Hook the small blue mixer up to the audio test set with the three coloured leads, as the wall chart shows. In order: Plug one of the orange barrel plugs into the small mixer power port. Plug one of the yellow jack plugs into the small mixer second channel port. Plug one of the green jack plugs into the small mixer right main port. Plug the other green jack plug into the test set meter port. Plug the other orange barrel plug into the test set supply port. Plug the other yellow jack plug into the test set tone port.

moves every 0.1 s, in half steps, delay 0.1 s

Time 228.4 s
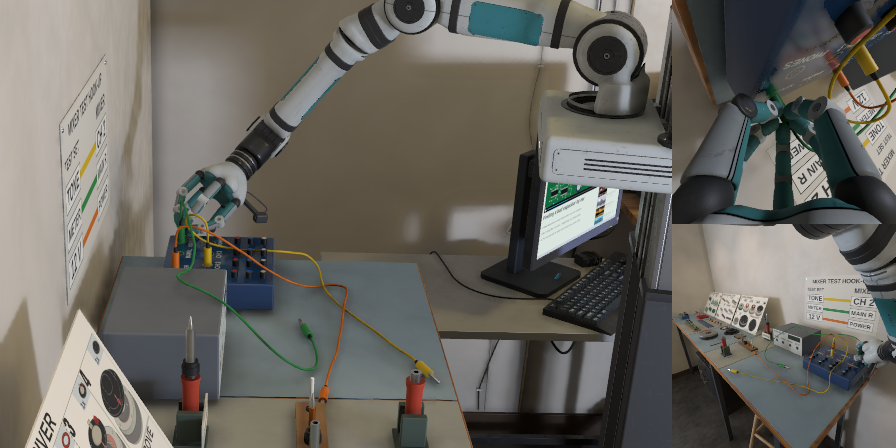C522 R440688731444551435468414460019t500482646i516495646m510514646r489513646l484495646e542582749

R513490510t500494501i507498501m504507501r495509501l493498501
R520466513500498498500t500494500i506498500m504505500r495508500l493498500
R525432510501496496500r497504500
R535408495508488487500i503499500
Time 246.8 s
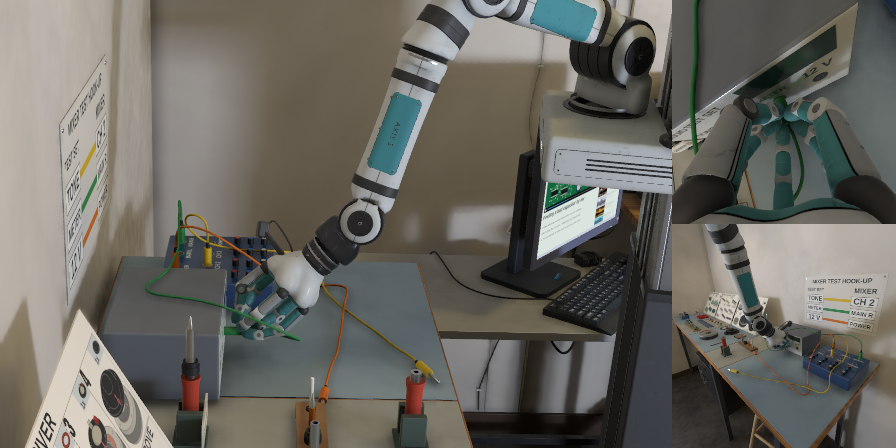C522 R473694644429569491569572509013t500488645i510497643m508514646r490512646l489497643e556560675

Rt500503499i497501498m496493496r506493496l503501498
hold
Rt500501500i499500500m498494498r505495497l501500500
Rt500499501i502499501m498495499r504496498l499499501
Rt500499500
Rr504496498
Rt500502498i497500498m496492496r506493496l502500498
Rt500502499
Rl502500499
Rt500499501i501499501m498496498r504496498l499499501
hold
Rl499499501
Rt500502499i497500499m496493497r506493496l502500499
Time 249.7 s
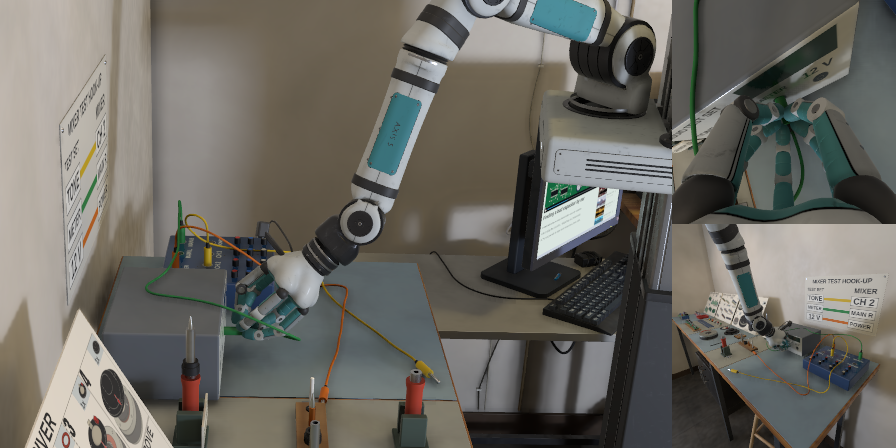C522 R473694644429569491569572509015t500487645i511497644m508514646r490513647l488496644e556560675

Rt500499501i501499501m498495499r504496499l499499501
Rr504496498
Rm498495498
Rt500503498i497501498m496492496r506493495l503501498
Rt500503498r506493496
hold
Rt500499501i502499501m498496499r504496498l499499501
Rt500499501l498499501
hold
Rt500502498i497500498m496493496r506493496l502500498
Ri497500498
Rt500502499
Rt500500501i500499501m498494498r505495498l500500501
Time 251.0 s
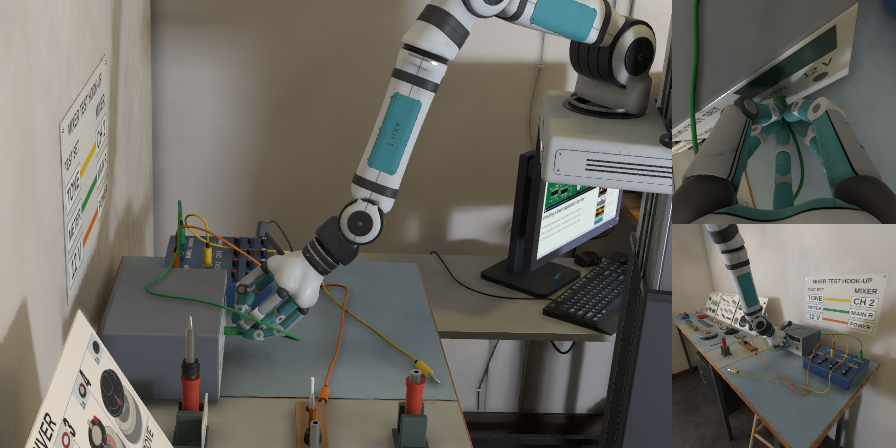C522 R473694644429569491569572509014t500487645i511497644m509514646r490512646l489497644e556560675

Rt500499501i502499502m498496499r504496498l499499502
Rl499499501
Ri500499500m498494498r505495498
Rt500502498i497500498m496492496r506493496l503501498
hold
Rt500502499
Rt500499501i501499501m498495499r504496498l499499501
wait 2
Rt500502499i499500499m497493497r506494497l501500499
Ri497501498m496493496r506493495l503501498
Rr506493496
Rt500499500i501499501m498495498r504496498l499499501
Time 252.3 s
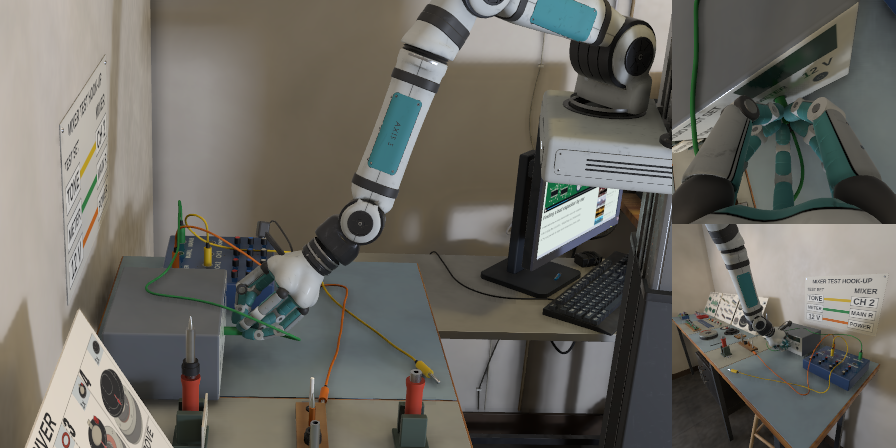C522 R473694644429569491569572509015t500486645i511496644m509514646r490512646l489496644e556560675

Rt500499500
hold
Rt500503499i498501499m496493497r506494496l502501499
Rt500503499
hold
Rt500501500i499500499m497494497l501500499
Rt500499500i501499500m498495498r504496498l499499500
hold
Rt500499500i501499501l499499501
Rt500502499i498500499m496493497r506494496l502500499
hold
hold
Ri498500499l502500499
Rt500499501i501499501m498495499r504496498l499499501
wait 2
Rt500501499i499500499m497494497r505495497l501500499
Rt500503498i497500498m497493496r506493496l503501498
hold
Rt500499500i501499500m498495498r505496497l499499500
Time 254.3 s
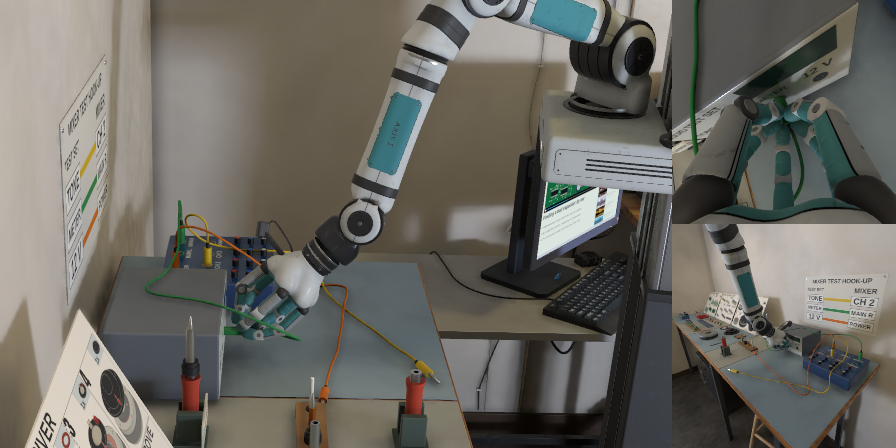C522 R473694644429569491569572509014t500487645i511497643m509514646r490512646l489497643e556560675

Rt500499501i502499501r504496498l498499501
hold
Rt500501500i499500500m497494498r505495497l501500500
Rt500503499i497501499m496493497r506493497l503501499
hold
Rt500502499i498500499r506493496
Rt500499500i501499501m498495498r504496498l499499501
hold
hold
Rt500502499i498500499m496493497r506494496l502500499
Rl503500498
hold
Rt500501500i500499500m497494498r505495497l500499500
Rt500499500i502499501m498495498r504496498l498499501
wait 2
Rt500502499i497500499m496493497r506494496l503501499
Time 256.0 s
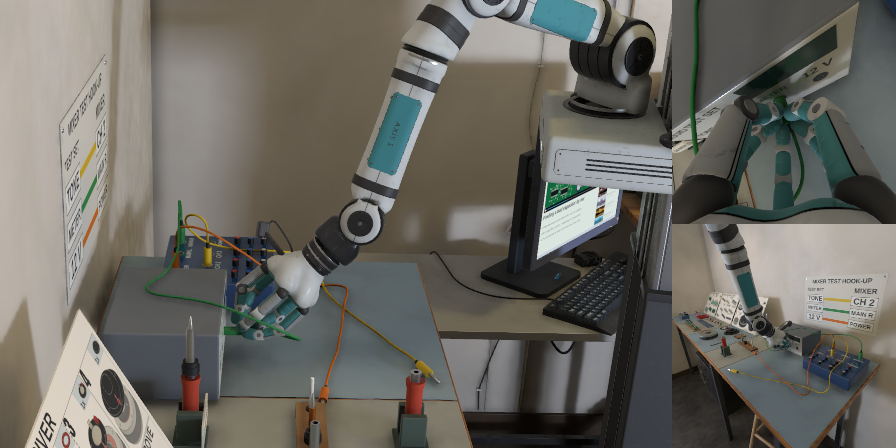C522 R473694644429569491569572509014t500487645i511497644m508514646r490512646l489497644e556560675

Ri497500498
hold
Rt500501500i500499500m497494498r505495497l500499500
Rt500499500i502499501m498495498r504496498l498499500
hold
Ri500499500l499499500
Rt500502499i497501499m496493497r506493496l503500499
hold
hold
Rt500500501i502499501m498495499r504496498l499499501
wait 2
Rt500502499i498500499m497493497r506494497l502500499
Ri497500498m497493496r506493496l503501498
hold
Rt500501499i499500499m497494497r506494496l501500499
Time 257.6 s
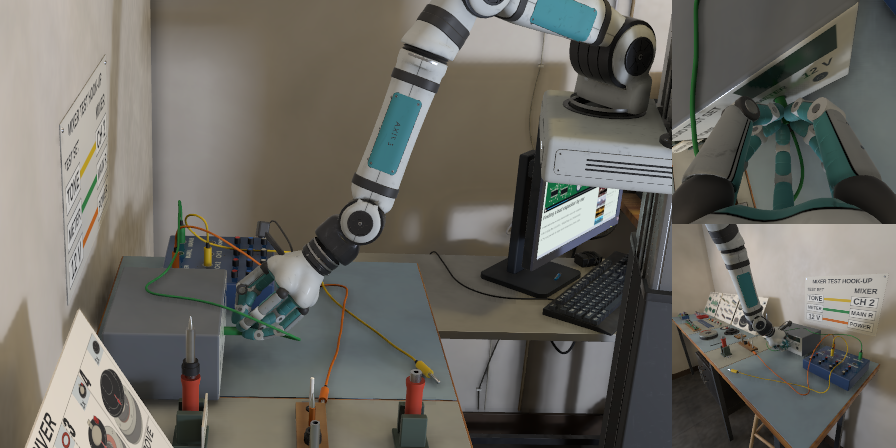C522 R473694644429569491569572509014t500487645i511497644m509514646r490512646l489497644e556560675

Rt500499500i501499501m498496499r504497498l498499501
hold
Ri501499501l499499501
Rt500502499i498500499m497493497r506494496l502500499
Rm496492497r506493496l503501499
hold
Rm497493497r506494497l501500499
Rt500499500i501499500m498496498r504496498l499499500
Ri501499501
Rl499499501
Rt500502499i498500499m497493497r506494496l502500499
Rm496492497r506493496
hold
Rt500501500m497493498r506494497
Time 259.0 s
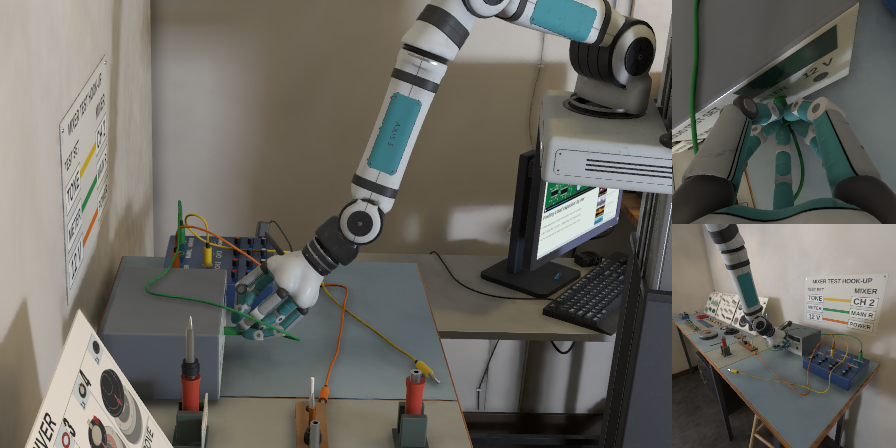C522 R473694644429569491569572509014t500487645i511497644m508514646r489512646l489497644e556560675

Rt500499501i501499501m498496499r504496498l499499501
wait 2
Rt500502499i498501499m497493497r506494497l502501499
Rr506493496l503501498
hold
Ri499500499r506494496l501500499
Rt500499500i501499501m498496498r504496498l498499501
hold
Rl499499501
Rt500502499i498500498m497493497r506494496l502500499
Ri497500498m496493497l503501499
hold
Ri499500500m497494498r505494497l501500500
Rt500499500i502499501m498495498r504496498l499499500
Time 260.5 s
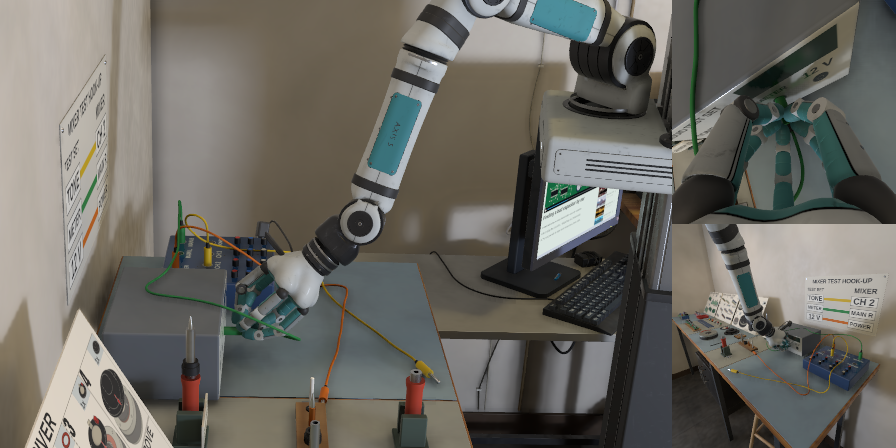C522 R473694644429569491569572509014t500487644i511497644m509514646r490512646l489497644e556560675

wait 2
Rt500502499i498500499m497493497r506494496l502500499
Rt500503499i497501499m496493497
hold
Ri498500499m496493497
Rt500499501i502499501m498495499r504496498l499499501
hold
Rl499499501
Rt500501499i498500499m497493497r506494497l502500499
Rt500502498i497500498m496493496r506493496
Rt500502499
Ri499500499m497494497r506494496
Rt500499501i502499501m498496499r504497498l499499501
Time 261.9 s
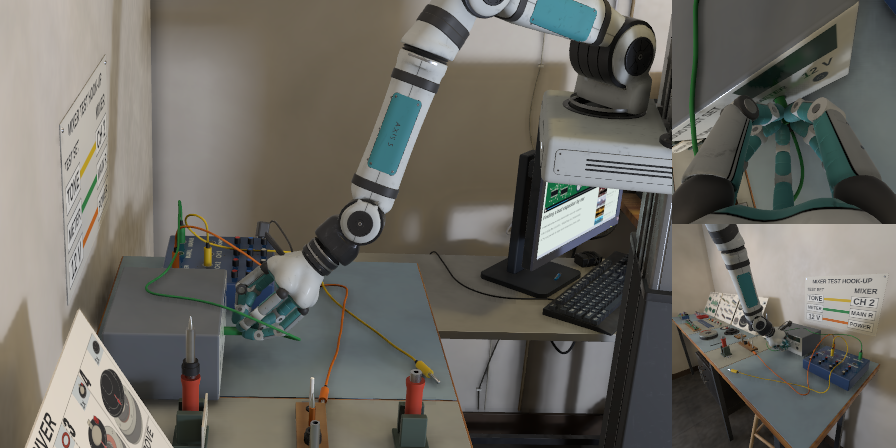C522 R473694644429569491569572509015t500487645i512497644m508514646r489513646l488496645e556560675

hold
Ri501499501
Rt500502499i498500499m497493497r506494497l502500499
Ri497500498m496492496r506493496l503501498
hold
Ri499500500m497493497r506494497l501500499
Rt500499500i501499501m498496498r504496498l498499500
Rl498499501
Ri501499501l499499501
Rt500502499i498500499m496493497r506494496l502500499
Rm496492497r506493496l503501498
hold
Rt500501500i499500500m497493498r506494497l501500500
Rt500499500i501499501m498495498r504496498l499499501
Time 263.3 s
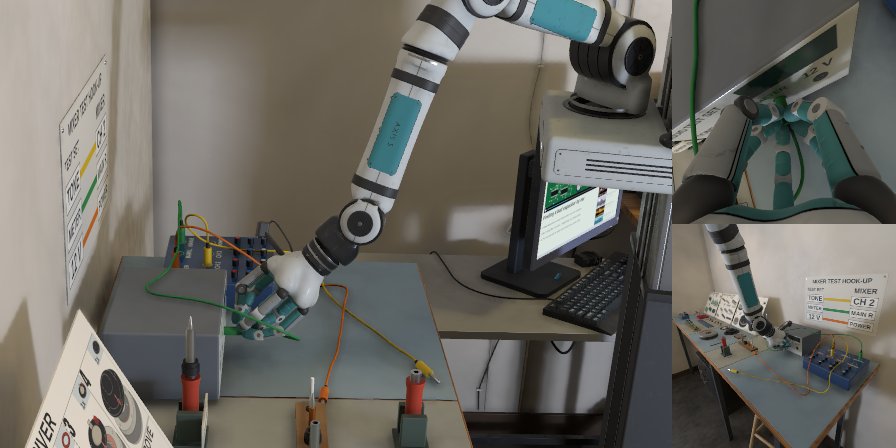C522 R473694644429569491569572509014t500487644i511497644m509514646r490512646l489497644e556560675

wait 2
Rt500502499i498500499m496493497r506494496l503500499
hold
R488496500
R494496501t500500501i501500500m498495498r504496498l499499500
R498498502t500499501i502499501m499496499r504497499l498499501
R504498501t500496501i505498501m501499499r502500499l495498501
R506496501t500495501i506498502m502502500r500503500l494498502
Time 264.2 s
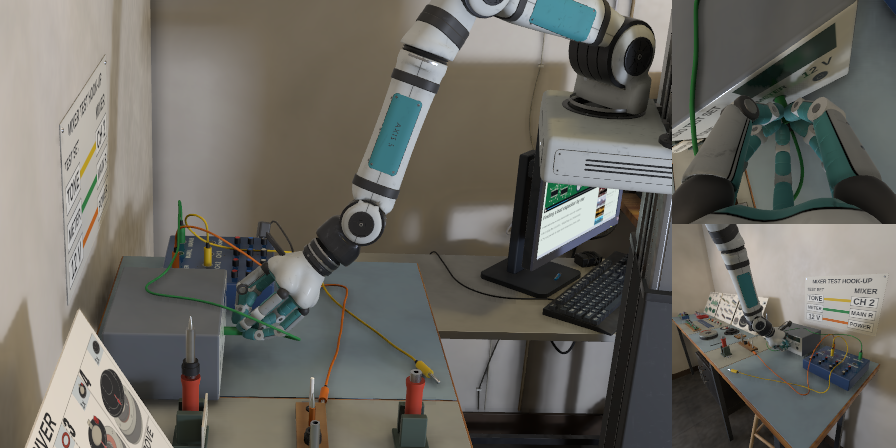C522 R473694644428569491568572509014t500487645i512497644m509513646r490511646l488496644e557560675

R506496503t500491501i509497502m504506500r497507500l490497502
R508490503t500496501i505498502m502503501r499505501l495499502
R512482502t500495501i506498501m503505501r497507501l494498501
R516470500492506499500t500495501i506498501m503505501r497506501l495498501
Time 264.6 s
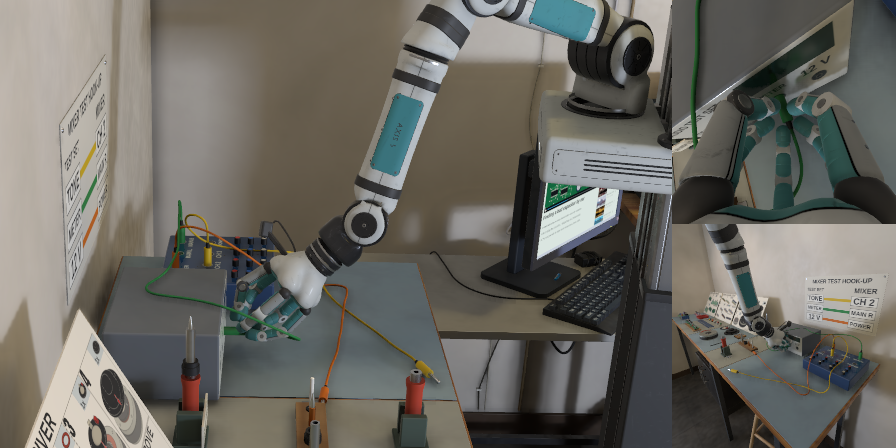C522 R474693644428568491568573509025t500479646i519494646m512517646r488516646l480494646e557558675

R523460497480518497500t500495500i505498500m503504500r497504500l495498500
R529454494468530495500
R532458489459542492500
R533464485453548491500
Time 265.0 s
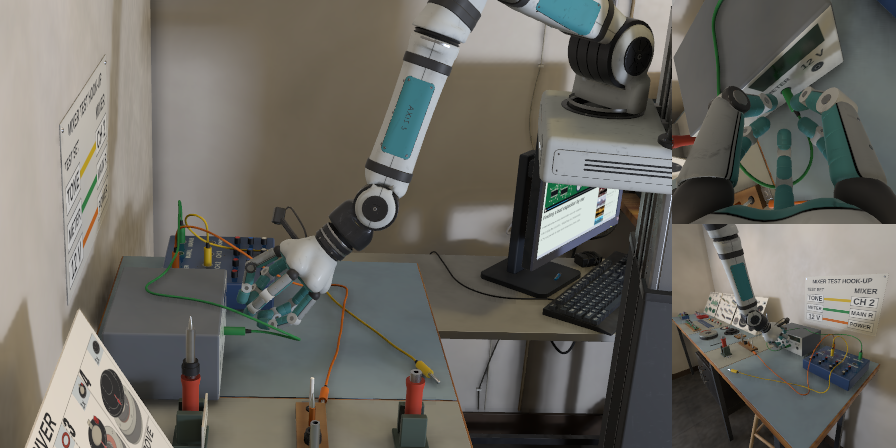C522 R480685643428569491569570484035t500474647i524492646m515521646r485521647l476492646e563549675

R531470485451550490500
R529474484451550488500
R529478484452550486500
R527482484452550484500
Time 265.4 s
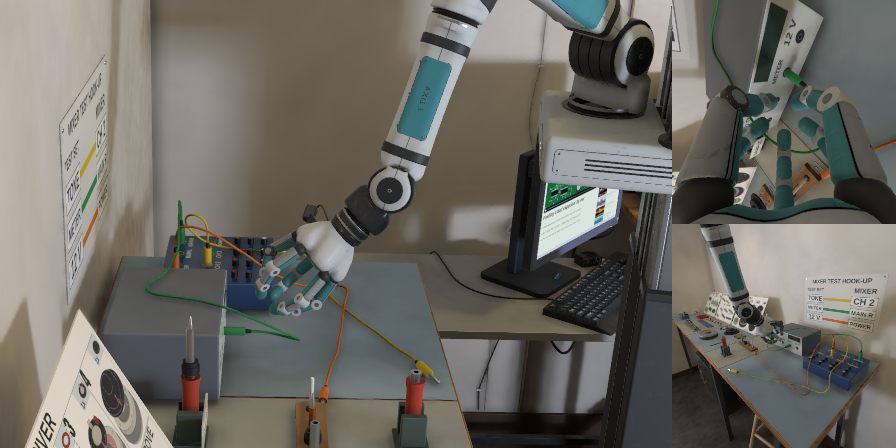C522 R487678638431572492556545431036t500474647i525492646m515521646r485521647l475492646e568543674

R523484483453548478500
R523488485454544473500
R520488487452542470500
R518490489453540466500
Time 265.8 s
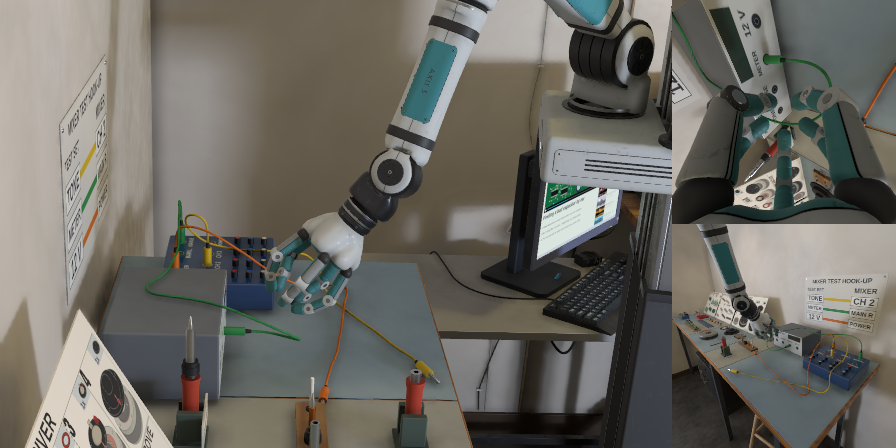C522 R491676635441580488535511407036t500474647i525492646m515521646r485521647l475492646e570539677

R518492489455540463500
R516494490459536465500
R513494492464530470500
R513496496468526471500
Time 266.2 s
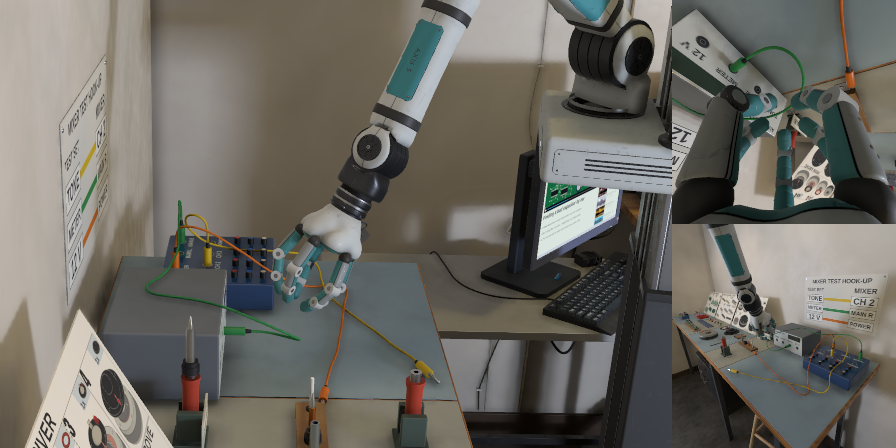C522 R495675631457587475504474403036t500474647i525492646m515521646r485521647l475492646e569537681

R515498494468528469500
R515500494467534463500
R518500491464538456500
R516500490462538456500
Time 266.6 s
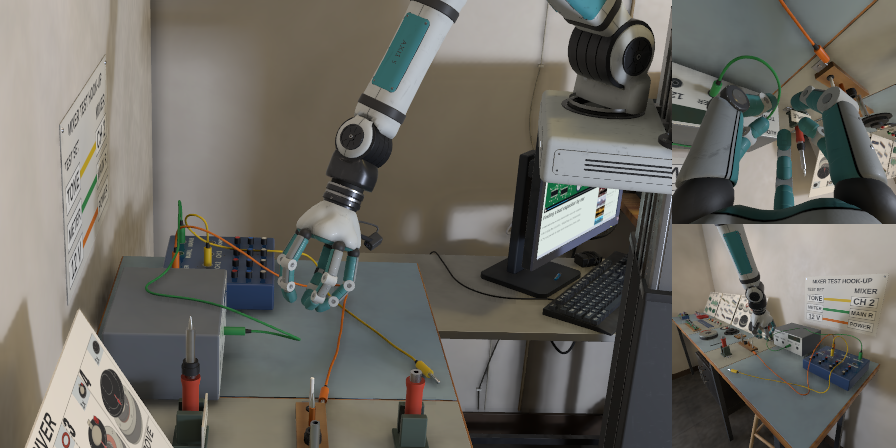C522 R498675629473588461472454416036t500474647i525492646m515521646r485521647l475492646e566537685

R516500490465540454500
R518502489467542454500
R518504487469544455500
R521506485475546454500
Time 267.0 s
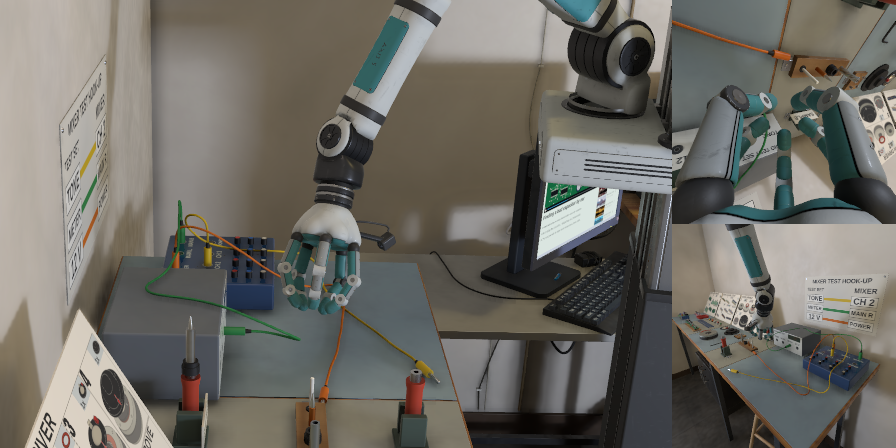C522 R501676626488582445432452445036t500474647i525492646m515521646r485521647l475492646e561541688

R521508485481548454500
R521510485485552455500
R521516485487554455500
R521520485489552456500
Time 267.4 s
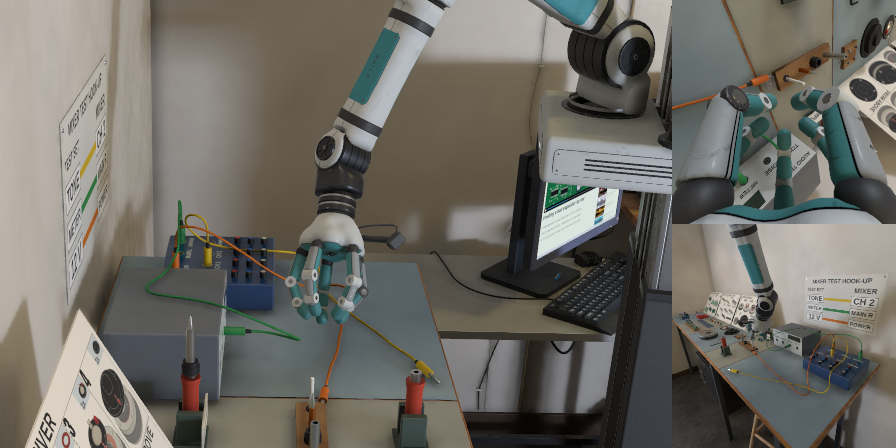C522 R506678621492577437404477483036t500474647i525492646m515521646r485521647l475492646e559544686

R518524487491548456500
R514526490492544460500
R511526494493538467500
R509524495494530475500
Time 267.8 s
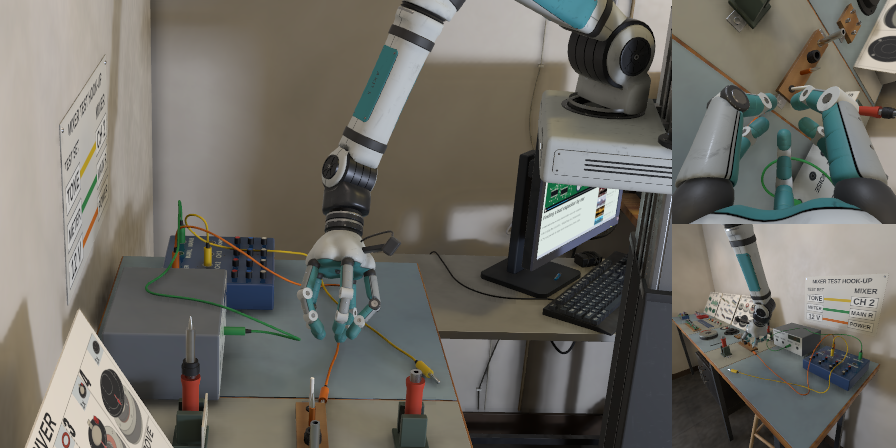C522 R509684618493575434402508519036t500474647i525492646m515521646r485521647l475492646e557549684

R507522497497520481500
R504520499500510490500
R504516501499504496500
hold
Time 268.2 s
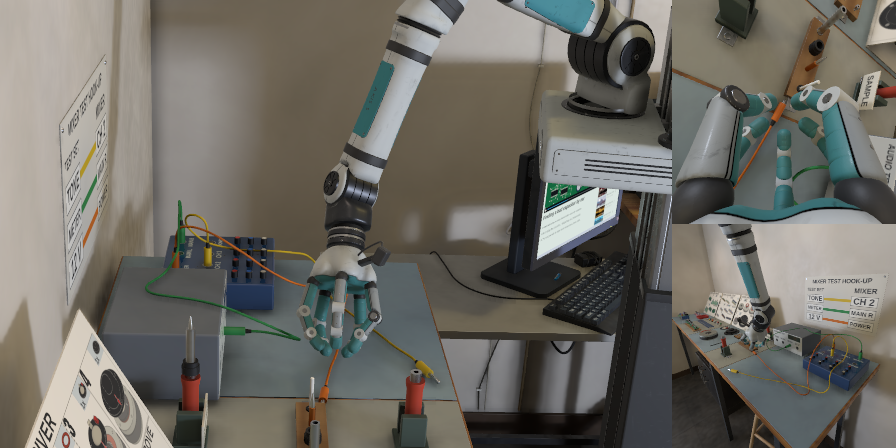C522 R510689617494575434407521531036t500474647i525492646m515521646r485521647l475492646e556553683

hold
hold
hold
R500506500502500500500
R496514497
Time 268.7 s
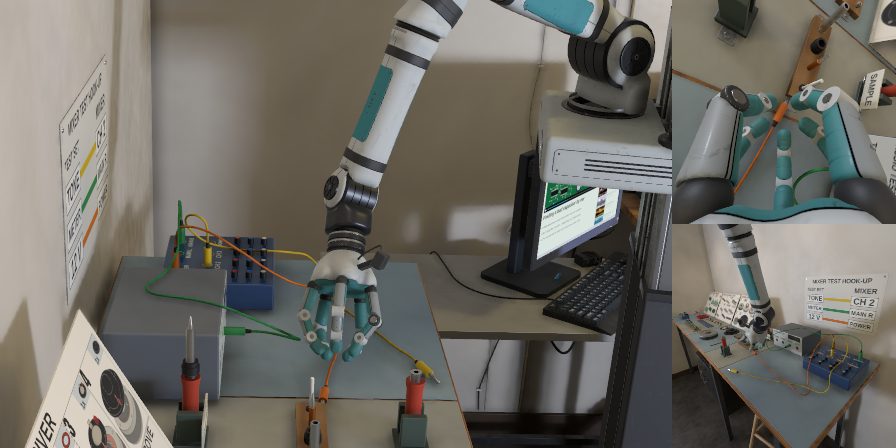C522 R510690618494574433407521532036t500474647i525492646m515521646r485521647l475492646e555554682

R491520495502500500500
R489526492502500500500
R489530492502500500500
R491528495502500500500
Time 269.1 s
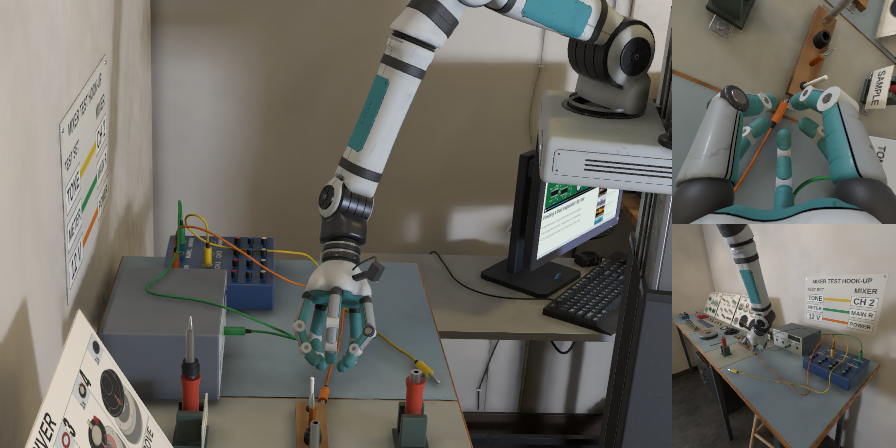C522 R507696616494576435407521532036t500474647i525492646m515521646r485521647l475492646e553560680

R494524497
R498520500
R500514500
R502508502502500500500t500502500i499501500m499499500r501498500l501501500
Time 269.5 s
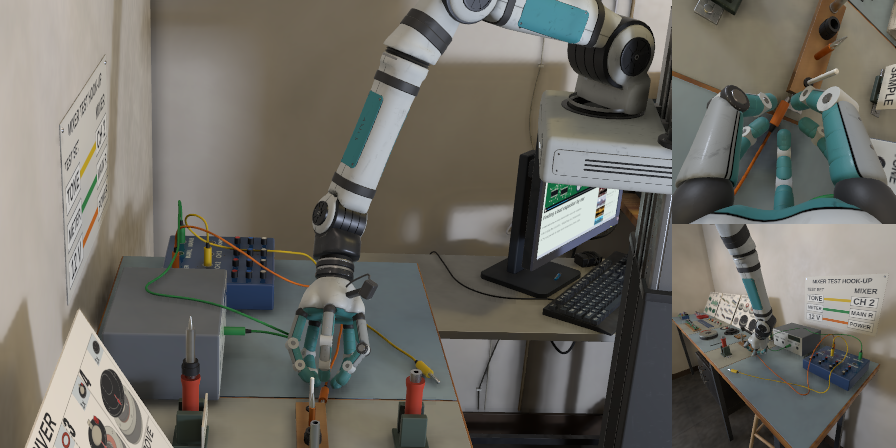C522 R506701615494576435408520532036t500474647i525492646m515521646r485521647l475492646e552564680

R504502503t500502499i498501499m499498499r501498499l502501499
R503500505t500505498i494502497m496495497r504494497l506502497
R503502505t500502500i498501500m499498500r501498500l502500500
R501502504t500503501i498501501m499498501r502498501l503501501
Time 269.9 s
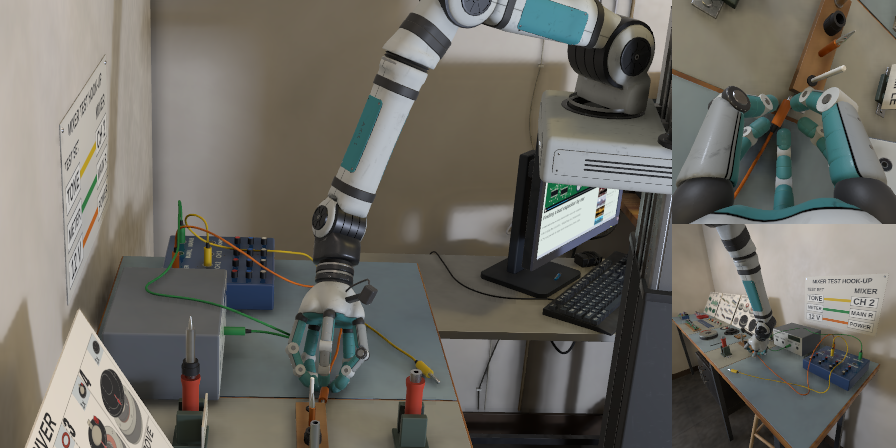C522 R506703615494577436407520532028t500477645i522493645m513518645r487518645l478493645e552565679

R501500504i499500502r501499502
R503500507t500504501i497501501m498497501r502497501l503501501
R503502505t500504500i496501500m497497500r502497500l504502500
R503502505t500505500i495502500m497496500r502496500l504502500
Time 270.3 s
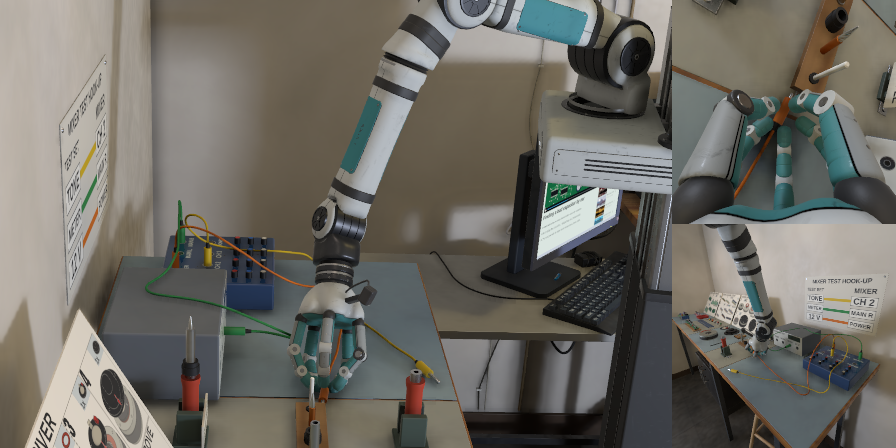C522 R506703616494577436408520532024t500480647i520494647m512517647r489516647l481493646e551565680

R503502505498500502500t500502499i498501499m499498499r501498499l501501499
R503502505t500505498i494502497m496495497r504494497l505502497
R501502504498500500500t500506497i492502496m495494496r504493496l507503497
R502502502496500499500t500504499i495501498m497496498r503495498l505502499
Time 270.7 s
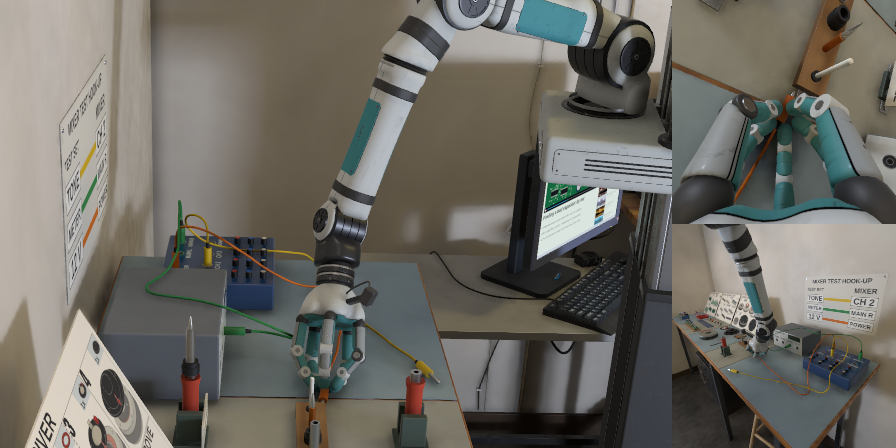C522 R506704617494576435407520532014t500485646i515495645m509512645r492512645l485494645e551566680

Rt500502499i496501499m498497499r502495498l504503499
R502498500498500502500t500502499i497501499r502495498l503503498
R502498500m498497499l504503498
hold
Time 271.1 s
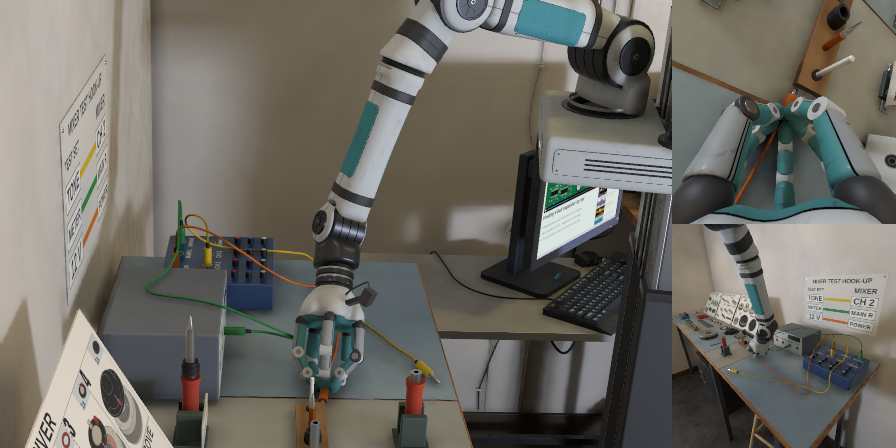C522 R506705617494575434407520532009t500488645i511496644m508510644r494511645l488494645e550567680

Rm498497498r501495497
Rt500502499
hold
R502490502
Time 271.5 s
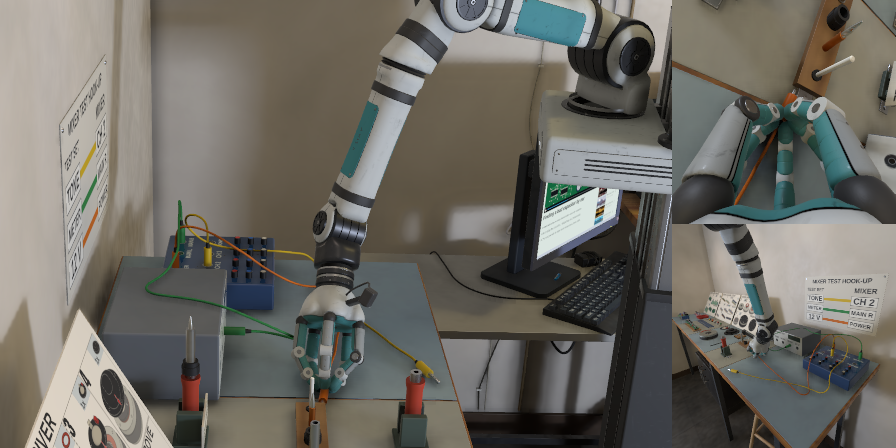C522 R506705617494575434407520532008t500488645i511496644m507509644r494511645l488494645e550567680

R502482502
R502468500
R504458501
R504450501
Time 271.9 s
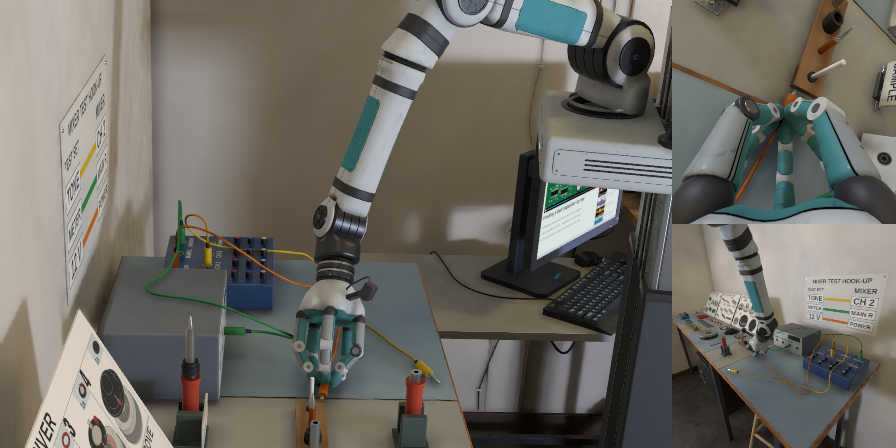C522 R506700617494575434407520532008t500488645i511496644m507509644r494511645l488494645e552562681

R502450502
R502460502
R502472502
R502484500
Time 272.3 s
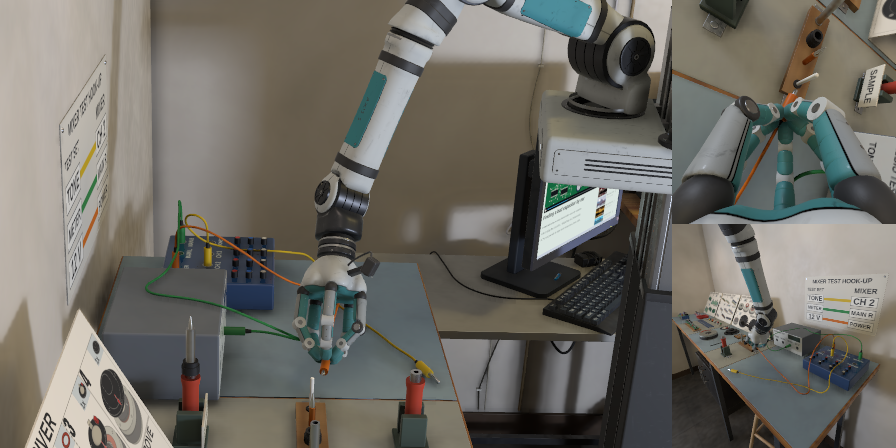C522 R506690617494575434407520532008t500488645i511496644m507509644r494511645l488494645e555555683

hold
hold
hold
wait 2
R515490504500504500500
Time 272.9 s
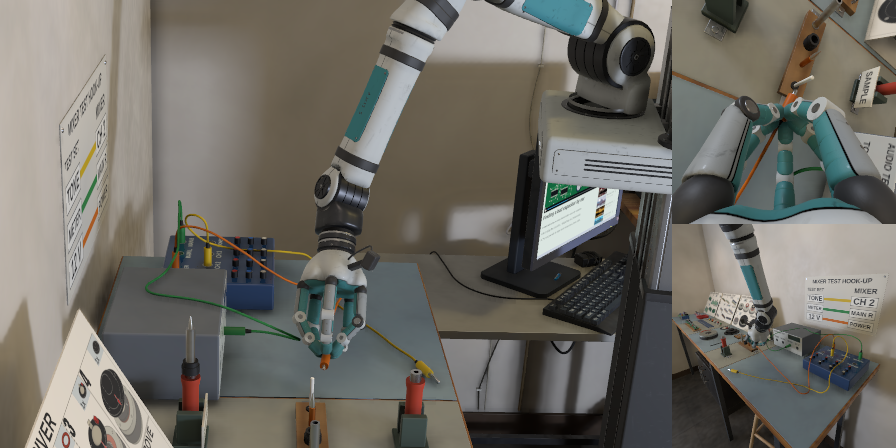C522 R506690617494575434407520532008t500488645i511496644m507509644r494511645l488494645e555554683

R529482509500510500500
R534478517498520500500
R530480527498530500500
R525484536500538500500
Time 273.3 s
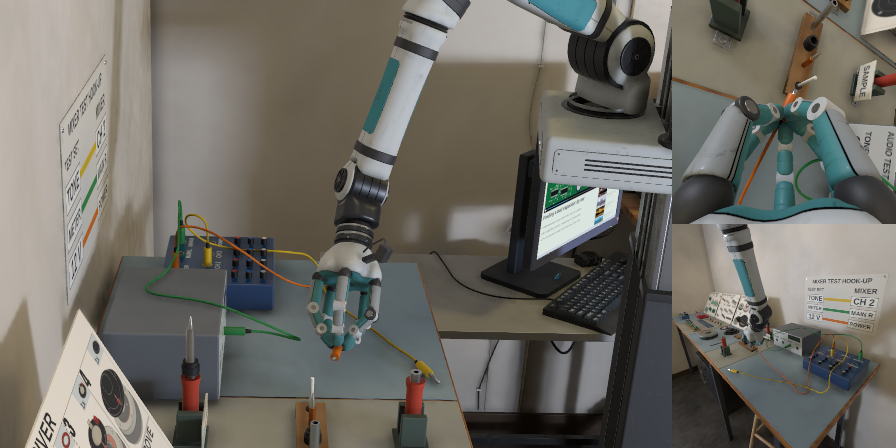C522 R512686620484574435413521545008t500488645i511496644m507509644r494511645l488494645e559547683

R518486543502542500500
R508492550502546500500
R500496553500548500500
R490498553500548500500
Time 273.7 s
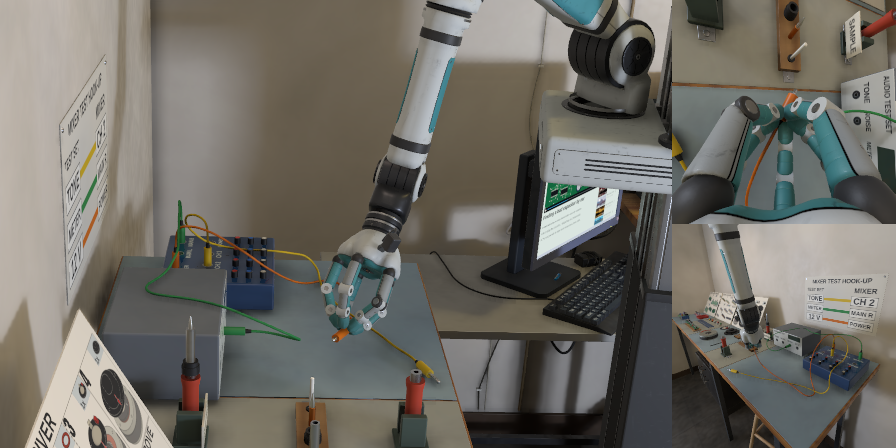C522 R513684631464575444433521571008t500488645i511496644m507509644r494511645l488494645e564541683

R484500552500548500500
R479504553500548500500
R474508553502548500500
R466510551502548500500
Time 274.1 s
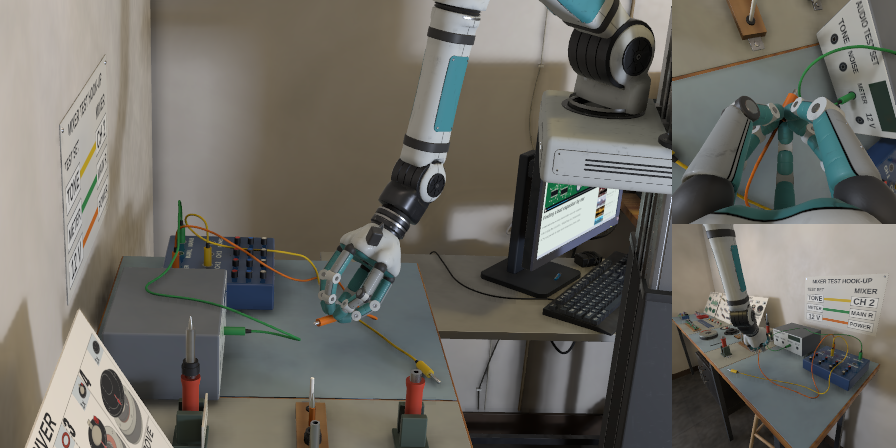C522 R507686643447575461463521591008t500488645i511496644m507509644r494511645l488494645e564541682

R458512550500550500500
R446516548500550500500
R436518545502548500500
R432520536502542500500
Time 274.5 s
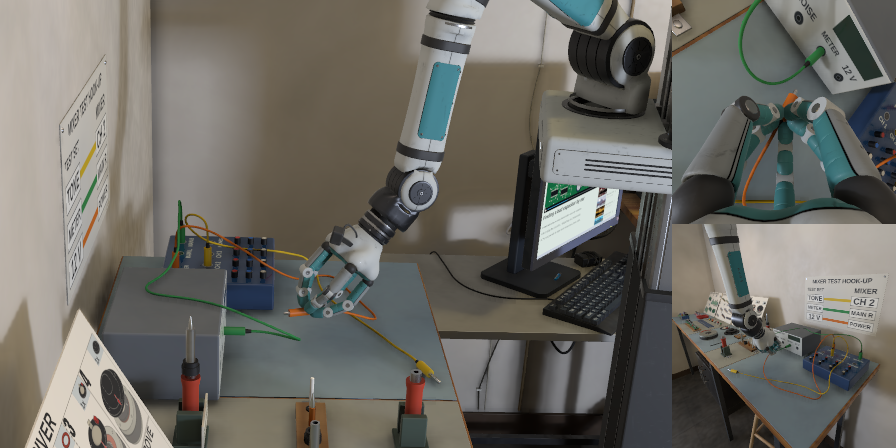C522 R495690654437576483498520598008t500488645i511496644m507509644r494511645l488494645e562545681

R431520526500536500500
R441518517500526500500
R452514509500516502500
R467508505
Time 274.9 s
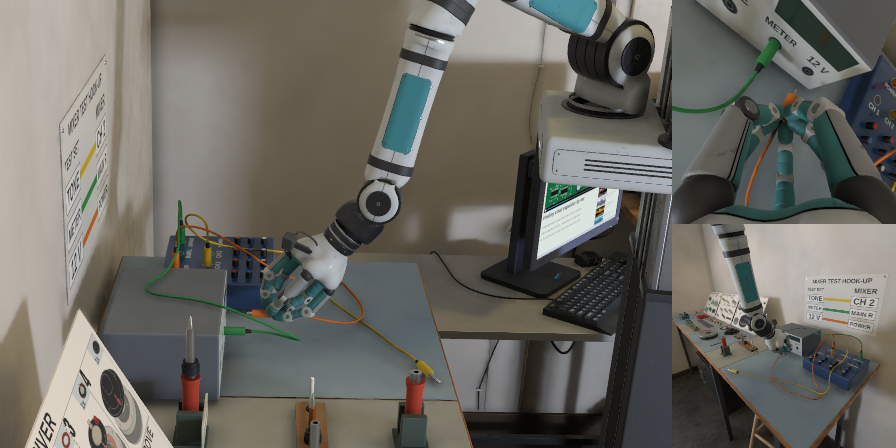C522 R482694658435576496518520596008t500488645i511496644m507509644r494511645l488494645e557553680

R479502503
R492500501
hold
hold
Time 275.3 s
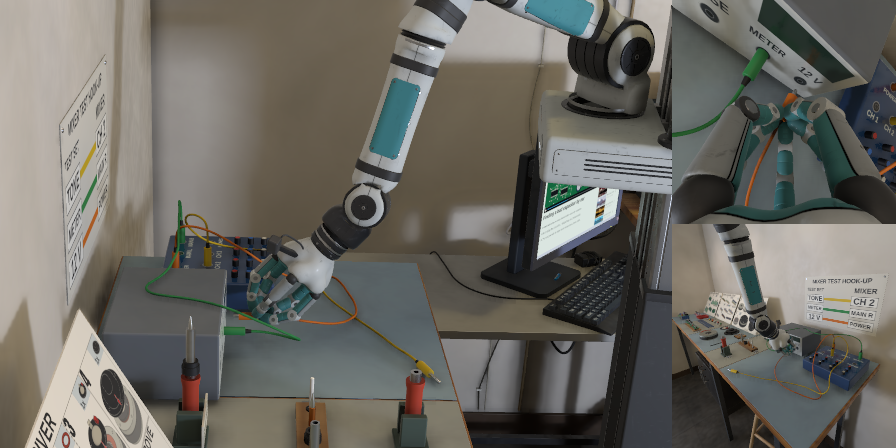C522 R479695658435575497518520596008t500488645i511496644m507509644r494511645l488494645e556554681

hold
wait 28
R498496502
R494496501500502500500
R491498503
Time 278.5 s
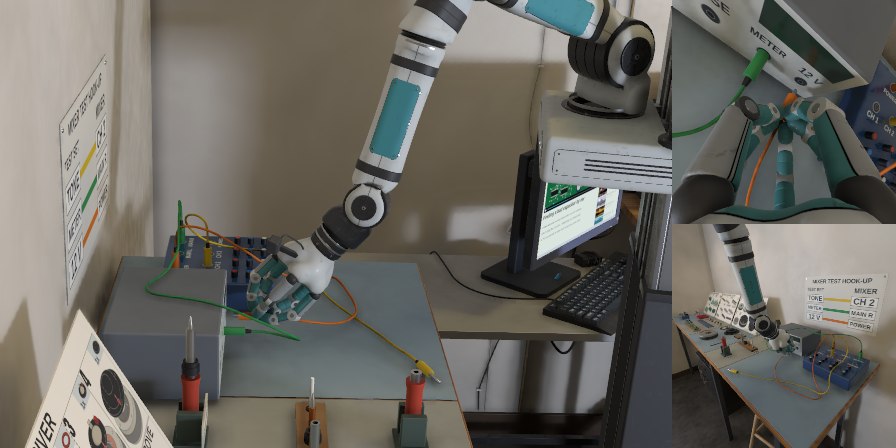C522 R478695658434575497518520596008t500488645i511496644m507509644r494511645l488494645e556554681

R492498501
R494498501
R494498501
R493498503
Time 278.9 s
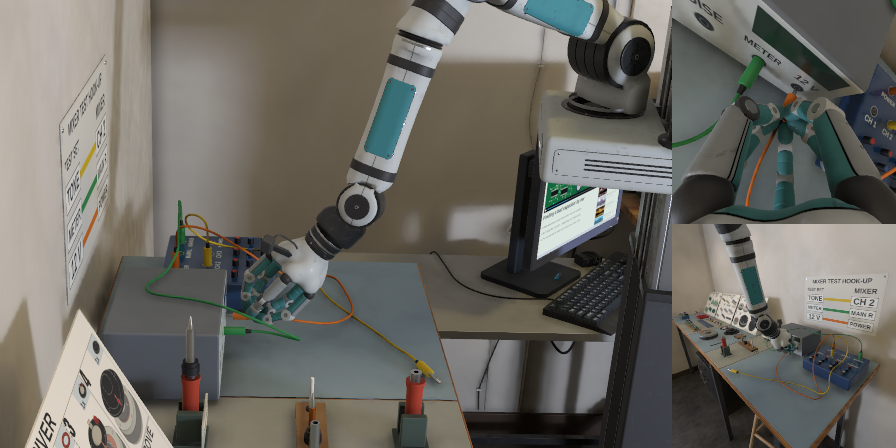C522 R476695658435576497519520596008t500488645i511496644m507509644r494511645l488494645e555555681

hold
R500496502500500500500
hold
hold
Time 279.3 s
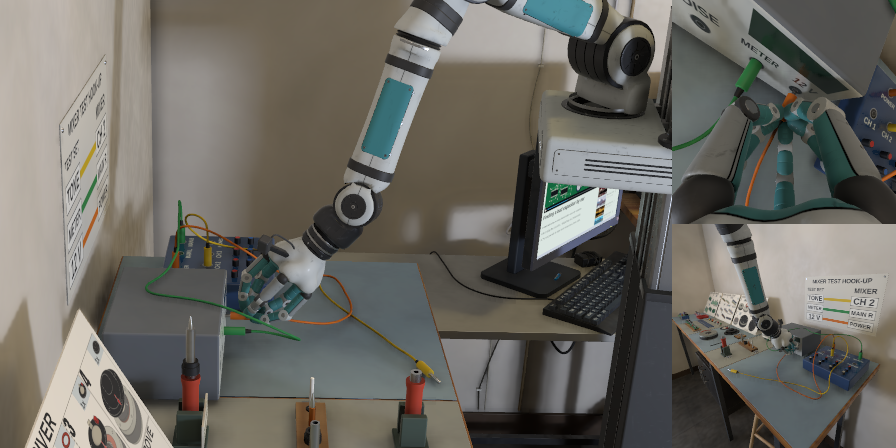C522 R475695658435576497519520596008t500488645i511496644m507509644r494511645l488494645e555555681

R500498502m498498499
hold
R498496502
R494494501
R490494500
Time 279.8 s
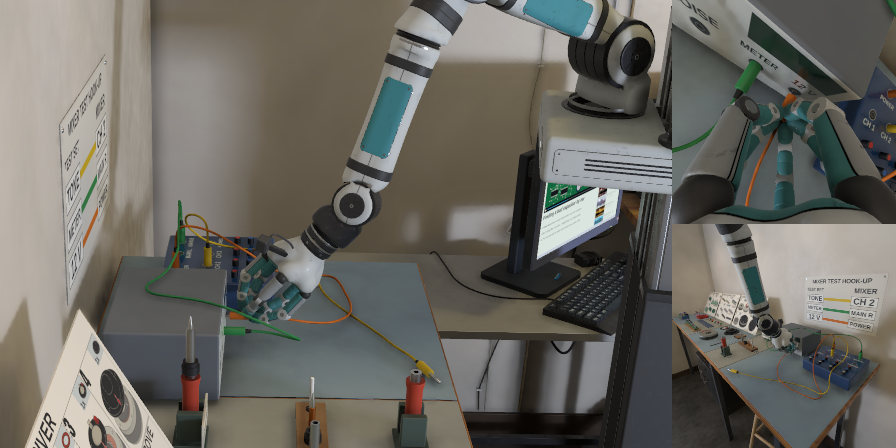C522 R475695658435576497519520596008t500488645i511496644m507509644r494511645l488494645e555555682

R490494502
R488494502
R486494500r503494497
R486494500
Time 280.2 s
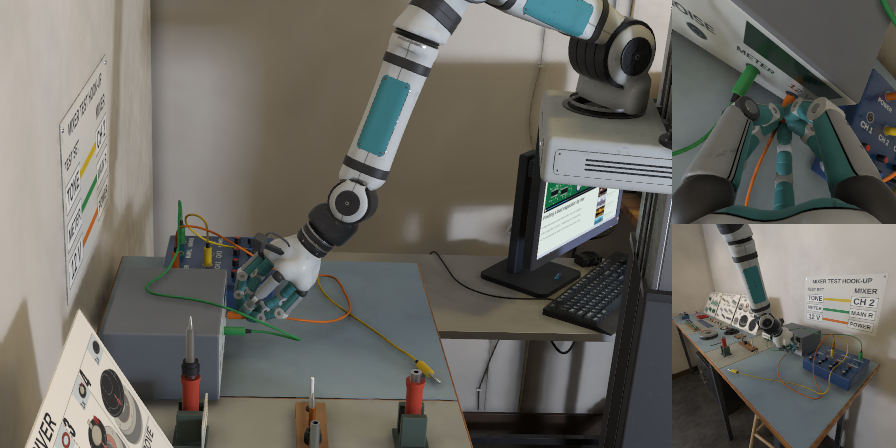C522 R473694658435576497519520596009t500488645i511496644m507509644r492512645l487495646e554556682

R488494500
R488494500
R488494500t500500501i501500500m501500500r502496498l503502498
Rr503496498
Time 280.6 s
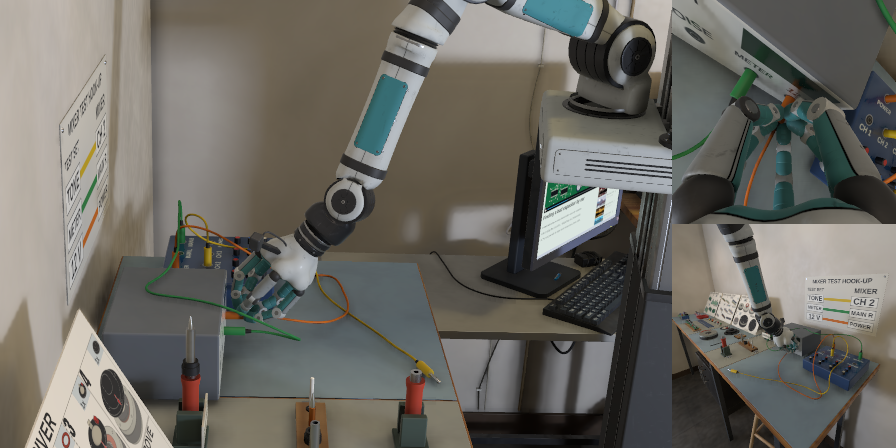C522 R472694658436576497519520596009t500489645i511496644m506509644r491512646l485495646e554556682

hold
R490496500t500502498i496501498m498497498r506493496l508502496
Rt500502498i496501498
hold
Rt500499501i500500501m501500501r504496498l505502498
Rt500499501m502501501
hold
Rt500502499i497501498m499497498r506493496l508502496
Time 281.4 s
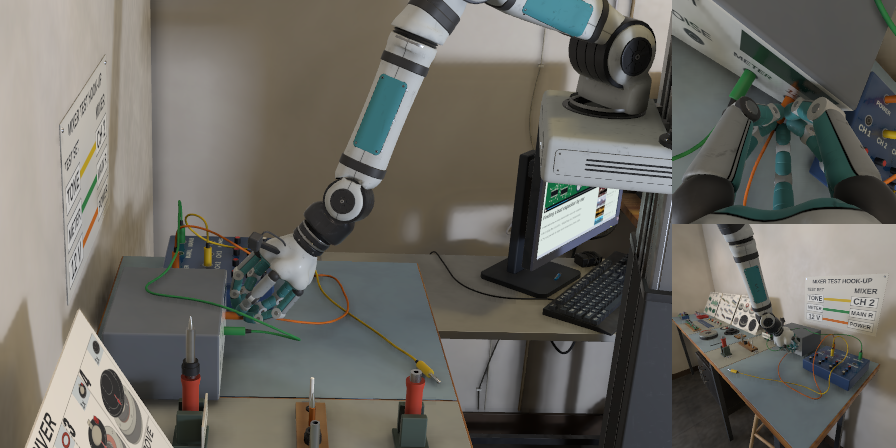C522 R472694658436576497519520596009t500489645i511497644m506509643r490512646l484495646e554556682

hold
hold
Rm499498499
Rt500499500i501500500m501501501r504496498l505502498
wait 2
Rt500502499i496501498m499497499r506493496l508502496
Ri496501498
hold
Ri498500499m500499499r506494496l507502497
Rt500499500i501500500m502501500r504496497l505502498
hold
Rm502501501r504496498
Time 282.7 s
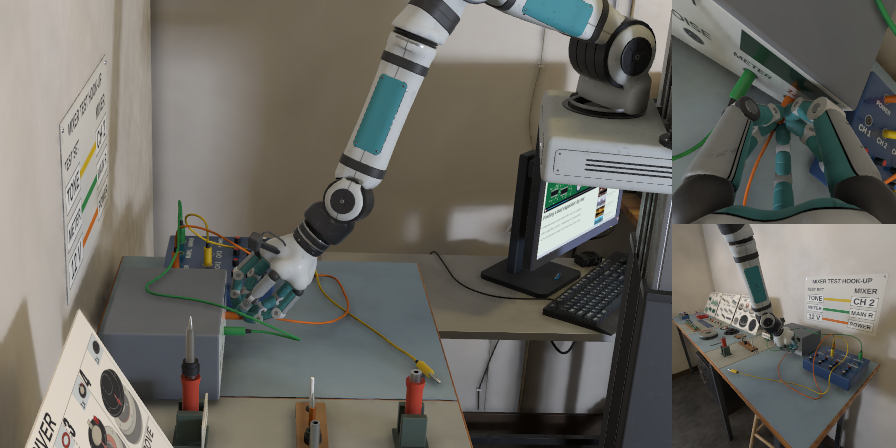C522 R472694658436576497519520596011t500488645i512496644m506510644r490512646l484495646e554556682

Rt500501500i498501499m500499500r506494497l507502497
Rt500503499i496501498m499497499r506493496l508502496
hold
Rt500502499i497501499
Rt500499501i500500501m501501501r504496498l505502498
hold
hold
Rt500502499i496501498m499497498r506493496l508502496
hold
hold
Rt500499500i501500500m501501501r504496498l505501498
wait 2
Rt500502499i496501498m499497498r506493496l508503496
